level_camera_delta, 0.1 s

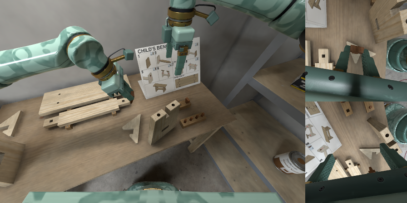R 74 229 356, 0 100 0, 19 0 -98, 99. L -88 326 291, 39 91 11, 17 4 -98, 27. Base. Head 0 52. Camera 1329, 0 79 61, 100 0 0

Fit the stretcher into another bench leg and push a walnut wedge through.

R488556506501507500500 L450481480498505506473 B500500500
